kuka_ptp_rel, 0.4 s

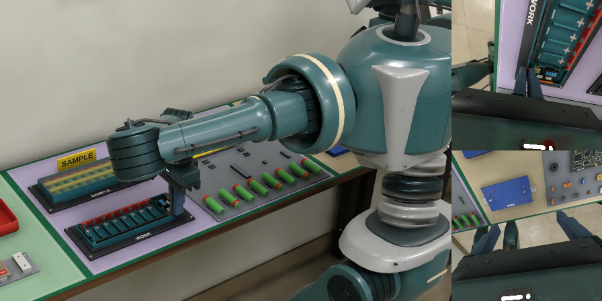R joints 101 82 -87 131 -79 100 -129, 313 -322 221, -1 -1 -100, -1 -100 1, 110. L joints 69 83 -96 131 -110 71 141, 294 325 32, 0 -1 -100, 100 0 0, 5. Torso joints 391. Base. Camera -739 1025 934, 67 -54 -52, -60 -80 5

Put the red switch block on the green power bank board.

L: PTP_REL {A1 -0.60, A2 -0.60, A3 -0.37, A4 -0.27, A5 -1.17, A6 -0.21, A7 0.23}
L: GRIP(0.5)
